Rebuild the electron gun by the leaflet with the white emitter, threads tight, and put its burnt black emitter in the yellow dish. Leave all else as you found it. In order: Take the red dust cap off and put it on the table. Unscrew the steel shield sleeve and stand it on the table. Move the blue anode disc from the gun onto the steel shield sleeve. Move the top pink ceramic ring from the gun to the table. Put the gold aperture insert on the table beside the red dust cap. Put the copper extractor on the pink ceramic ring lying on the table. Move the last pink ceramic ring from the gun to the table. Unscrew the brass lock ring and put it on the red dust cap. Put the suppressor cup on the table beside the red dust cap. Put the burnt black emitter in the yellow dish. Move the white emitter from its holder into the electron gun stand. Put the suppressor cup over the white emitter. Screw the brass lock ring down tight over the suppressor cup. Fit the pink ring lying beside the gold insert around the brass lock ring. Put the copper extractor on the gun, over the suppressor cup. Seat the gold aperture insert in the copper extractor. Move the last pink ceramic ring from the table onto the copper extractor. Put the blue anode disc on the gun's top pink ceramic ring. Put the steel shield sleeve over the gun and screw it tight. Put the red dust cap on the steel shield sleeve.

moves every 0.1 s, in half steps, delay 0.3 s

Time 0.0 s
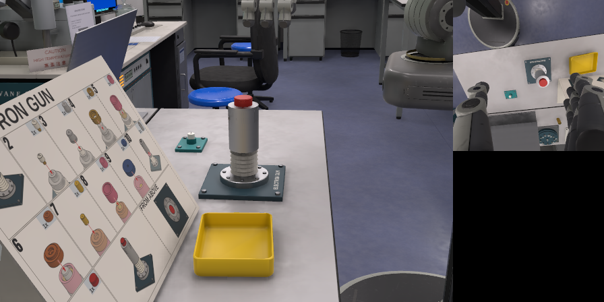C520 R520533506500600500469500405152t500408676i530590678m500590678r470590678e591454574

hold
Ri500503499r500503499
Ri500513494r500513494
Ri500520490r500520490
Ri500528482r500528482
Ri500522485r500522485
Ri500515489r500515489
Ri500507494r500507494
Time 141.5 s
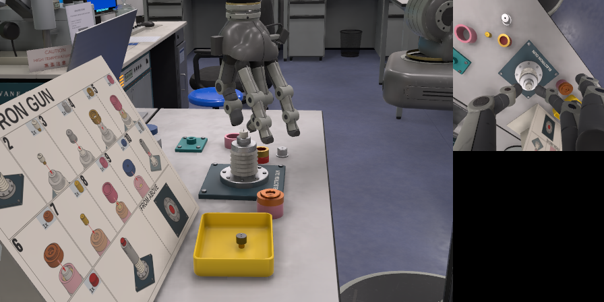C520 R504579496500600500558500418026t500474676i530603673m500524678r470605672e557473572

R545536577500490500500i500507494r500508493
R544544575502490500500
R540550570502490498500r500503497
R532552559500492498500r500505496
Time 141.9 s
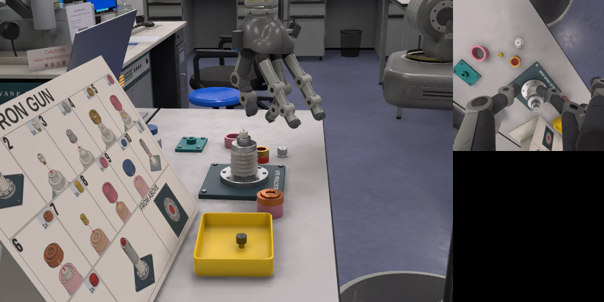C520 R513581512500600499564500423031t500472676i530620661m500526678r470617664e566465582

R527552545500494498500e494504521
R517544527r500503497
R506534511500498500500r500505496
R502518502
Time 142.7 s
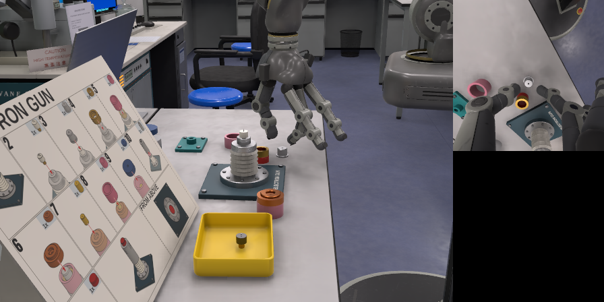C520 R524599530500600500571500429031t500472676i530624657m500527678r470622660e568464589

R502512500
R502524500
R500528500
R500526500
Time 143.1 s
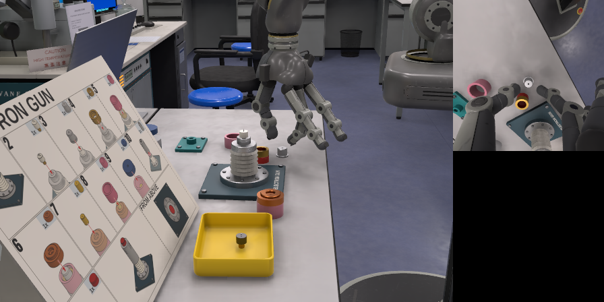C520 R524599531500600500571500429031t500472676i530624657m500527678r470623659e568464589

R500520500
R500514500
R500508502
hold
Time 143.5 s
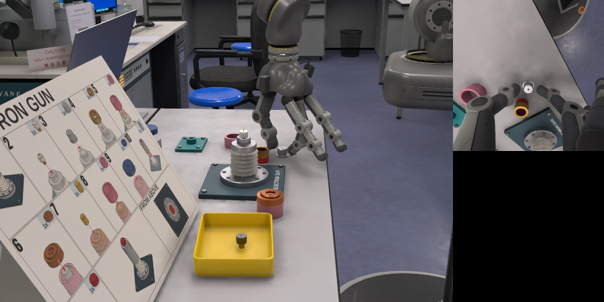C520 R524605531500600500571500429031t500472676i530624657m500527678r470623659e565466588

Rt500499500
hold
Rt500503500m500496500r500502498
Rt500504500m500495500
hold
Rt500504500m500495500
Rt500504500m500495500
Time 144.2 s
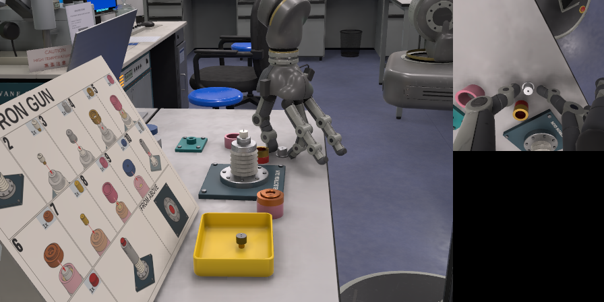C520 R524607531500600500571500429031t500472676i530624657m500526678r470623659e563467588

Rt500504500m500495500
Rt500504500m500495500
Rt500501500m500499500
Rt500503499i500497503m500495498r500501499
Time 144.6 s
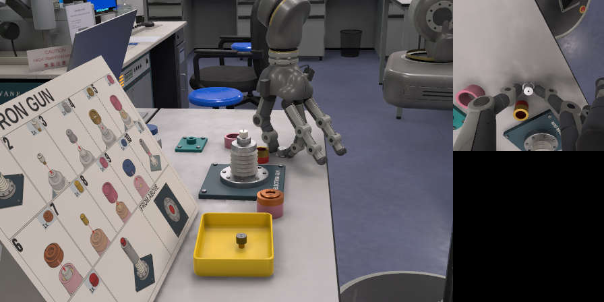C520 R524607531500600500571500429021t500476676i530624657m500520678r470622660e563467588

R500502500t500504498i500493505m500493497r500497503
R500500500t500505498i500493506m500492497r500494505
R500486500i500492506r500493506
R498468498i500492506r500494505
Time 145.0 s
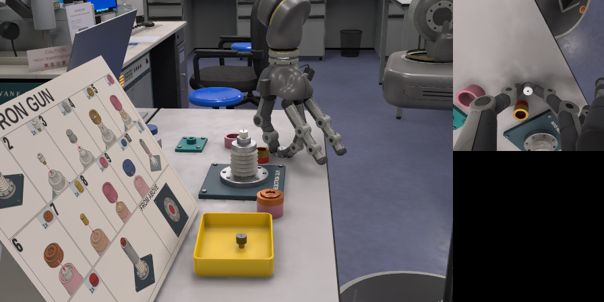C520 R524607531500600500571500429018t500477676i530623658m500518678r470621660e563467588

R493446484i500492505r500495504
R483432469i500492505
R471432454i500492505r500498501
R465436443
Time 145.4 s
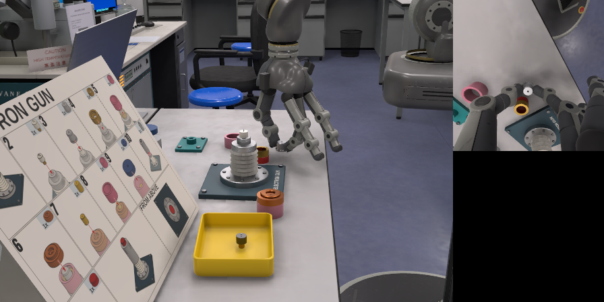C520 R524602530500600500571500429017t500478675i530613666m500518678r470614666e566466589

R461442434i500494504
R460448430i500495503r500502498
R456456425
R456462425
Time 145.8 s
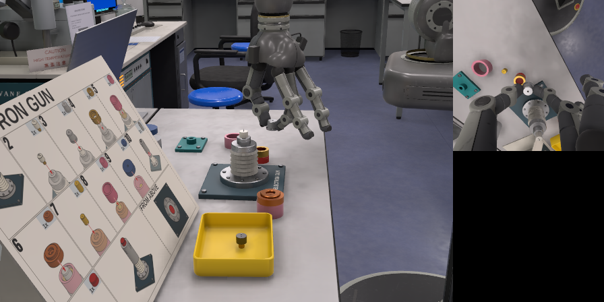C520 R517587519500600500571500429017t500478675i530605671m500518678r470607671e568464586

R458472430
R464484439
R475500457
R486512475
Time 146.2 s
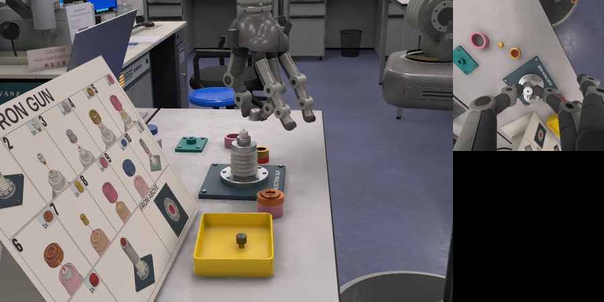C520 R508577503500600500571500429017t500478675i530601673m500518678r470605672e561469579

R494510491
hold
hold
hold
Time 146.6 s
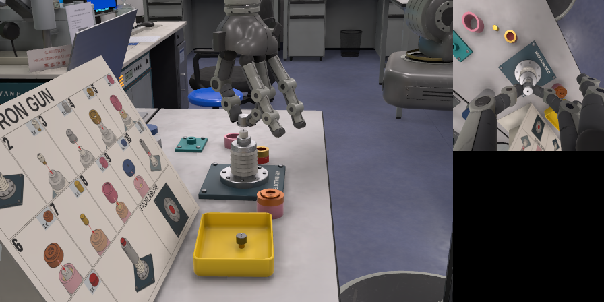C520 R503578494501600500571500429017t500478675i530601673m500518678r470605672e555475572

R502504500
R502506500
R500510500
R500512500
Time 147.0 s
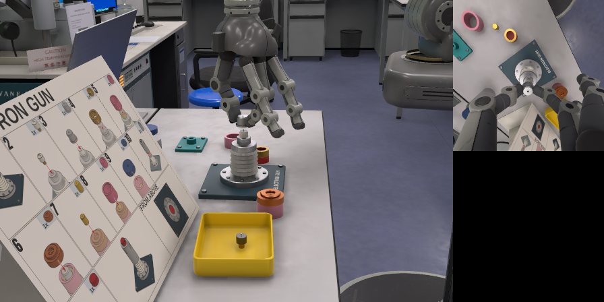C520 R503578494500600500571500429017t500478675i530601673m500518678r470605672e555475571

R500514500
R500514500
R502514500
R502512500
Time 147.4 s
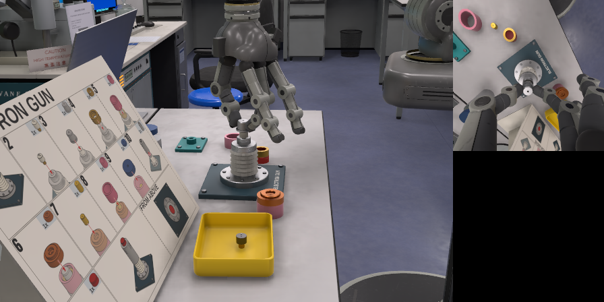C520 R503580494500600500571500429017t500478675i530601673m500518678r470605672e554476571

R500506500
hold
hold
hold
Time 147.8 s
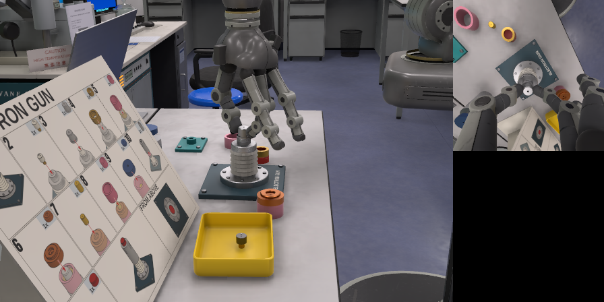C520 R503583494500600500571500429017t500478675i530601673m500518678r470605672e553477571

Rt500502500m500496499r500503498
R500500502500502500500t500501500m500499500r500501500
Rt500498500m500502500
R500498500500500500500t500497500m500503500
R500484500500498500500t500496500m500504500r500501500
R502470502t500492500i500507496m500509500r500506496
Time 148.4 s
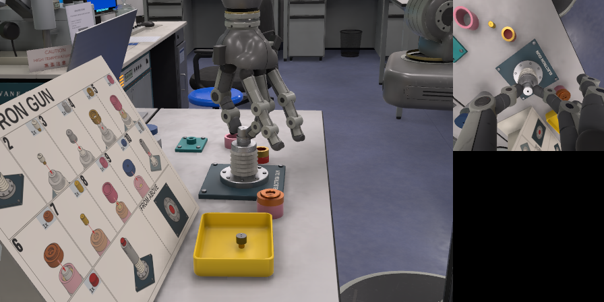C520 R503583494500600500570500429017t500477676i530601673m500518678r470604673e553477571

R507462519500490500500t500491500i500515491m500511500r500512492
R513466541500480500500t500492500i500516490r500512491
R521492565500468500500i500515489m500506500r500509494
R529524580500458500500i500510492r500505496
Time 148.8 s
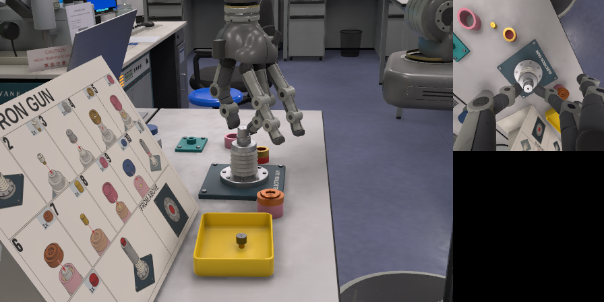C520 R503580494500600500571500429026t500473676i530602673m500523678r470607671e555475571

R528546584500458498500i500507494r500505495
R525556579500462498500r500508493e505496552
R521562565500468500500i500502498e495504542
R516562547500476500500r500505496
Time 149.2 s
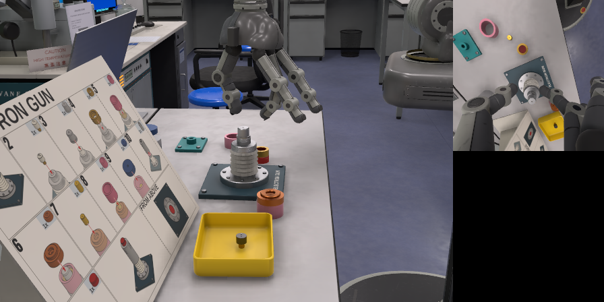C520 R507578507499600500586500448043t500466676i530620661m500532678r470616664e561469581

R509552528502486500500i500501499
R504538513502494500500r500501499
R501518504500498500500
R502504500
